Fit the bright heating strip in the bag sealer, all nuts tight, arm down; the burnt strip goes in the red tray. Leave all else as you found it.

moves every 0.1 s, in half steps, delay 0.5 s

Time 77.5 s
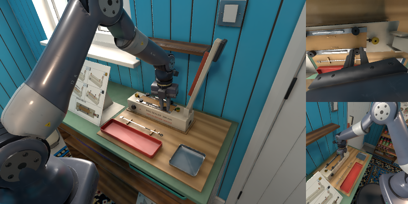C536 R509626410500600500599500487018e469511362

R500502497500382500500
R500500497500384500500
R500500497500384500500
R500500497501392499500
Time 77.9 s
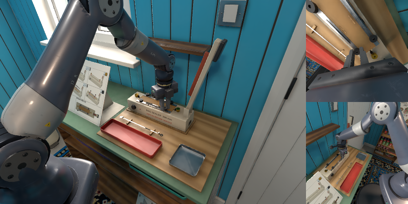C536 R509626410500600500573500568018e469511362

R500500497501434499500
R500502497500478500500
hold
hold
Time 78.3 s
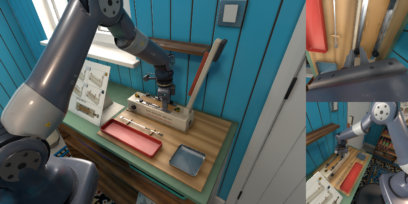C536 R509626410499600500493500600018e469511362

R500502497500518500506
R500500497500542500500
R500500500500574500500
R500500500500602500500
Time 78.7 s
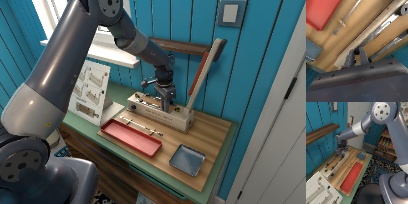C536 R509626410500600500453500588018e469511362

R499502499500616500500
R499502499500616500500
R499500499500616500500
R499500499500616500500
